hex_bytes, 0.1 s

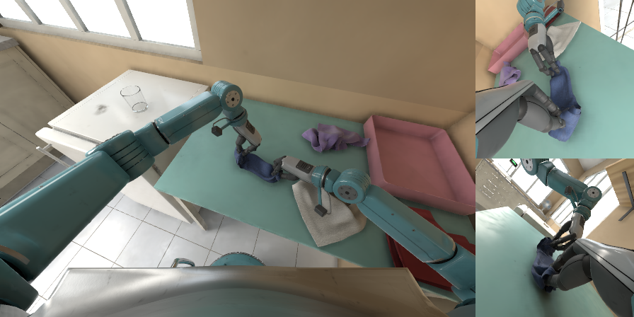R 135 485 279, -35 88 30, -67 -47 58, 0, tips 14 36 125, 22 49 125, 3 50 126. L 20 462 352, -25 97 3, -96 -25 13, 0, tips 14 -34 126, 20 -50 125, 5 -50 126. Base. Head 0 55. Camera 1334, 0 82 57, 100 0 0

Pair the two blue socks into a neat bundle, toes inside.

800800800800800800FFF80080080080080080080080080080F78981F79A7B68BAFFF800800800800800800800800800800800800800800
